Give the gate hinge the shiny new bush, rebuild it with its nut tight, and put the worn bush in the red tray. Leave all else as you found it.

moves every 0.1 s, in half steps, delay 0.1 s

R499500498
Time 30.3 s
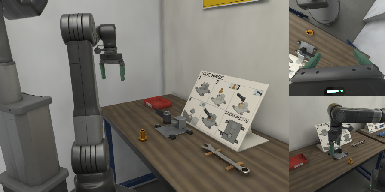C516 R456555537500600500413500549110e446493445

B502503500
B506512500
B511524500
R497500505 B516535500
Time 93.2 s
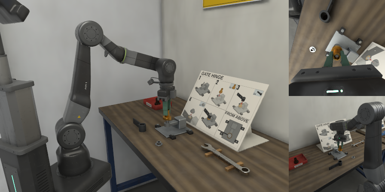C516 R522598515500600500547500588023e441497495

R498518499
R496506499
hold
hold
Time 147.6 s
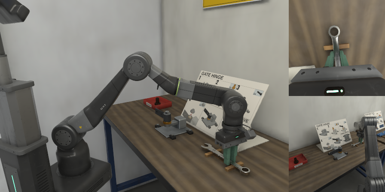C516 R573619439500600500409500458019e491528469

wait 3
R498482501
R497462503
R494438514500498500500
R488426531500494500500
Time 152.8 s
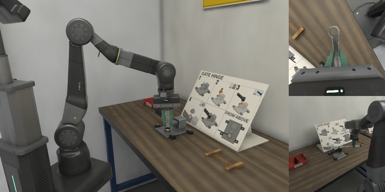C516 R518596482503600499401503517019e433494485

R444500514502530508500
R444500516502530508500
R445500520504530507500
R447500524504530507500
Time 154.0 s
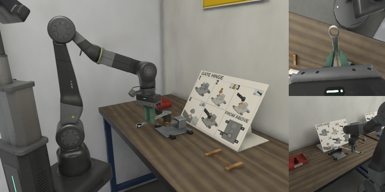C516 R500596490503600498427504568019e418492483

hold
hold
hold
R485502513507498508500
R492502502507494508500
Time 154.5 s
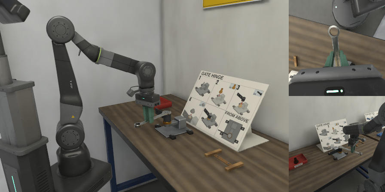C516 R500596490503600497429504571019e417492483

R495502491506492507500
R496500478503492503500
R487498462
R489496455499494502500
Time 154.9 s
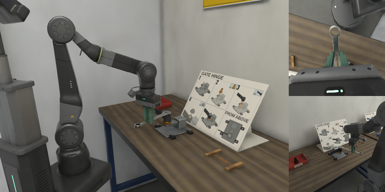C516 R499596489501600501426500568019e418492484

R521498450500484500500
R560504447500470500500
R586510444498462501500
R600512444498456501500
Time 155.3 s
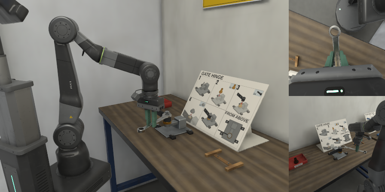C516 R504596478500600501418499558019e424492483

R604512443499454498500
R606512440501454498500
R604512441499454498500
R604512443499454498500
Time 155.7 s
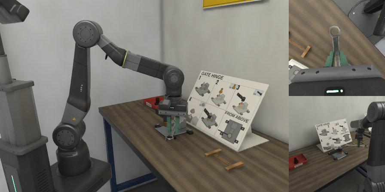C516 R527599465499600501404499527019e447498481

R604510443499454498500
R606512440499454498500
R604512441499454498500
R602514443501454498500
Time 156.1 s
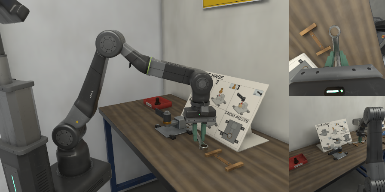C516 R550602452499600500400499492019e469508476

R593522448501458498500
R579534456499464498500
R547550476499478498500
R517562493
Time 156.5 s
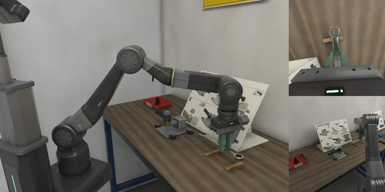C516 R571608441499600500408499461019e487523470

R500548500
R498528501
R496512501
hold
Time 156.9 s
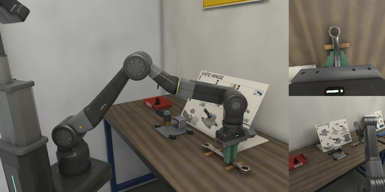C516 R573618440500600500409500458019e491528469

R498498501
hold
R498500501498500501521
hold
hold
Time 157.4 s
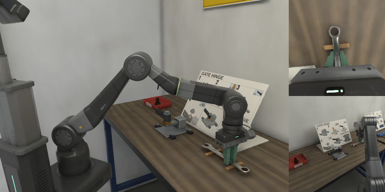C516 R573619440500600500409500458019e491528469

R498498501499500498500
hold
R498498501
R498496501
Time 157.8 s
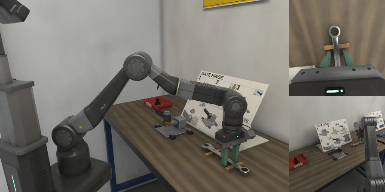C516 R573619440500600500409500458040e491528469

R498484501
R498468501500500500540
R496444499
R489426497
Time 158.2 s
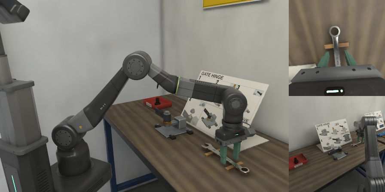C516 R573616440500600500409500458061e490527469

R476416490
R468420484
R471438486
R479460492
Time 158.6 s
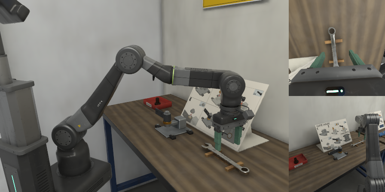C516 R569599438500600500409500459080e484520469

R489482497
hold
hold
hold
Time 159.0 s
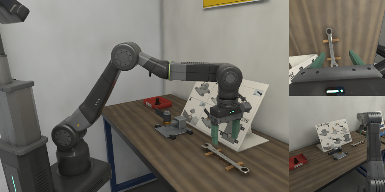C516 R567594436500600500409500458080e481518469

hold
R498498501
hold
hold
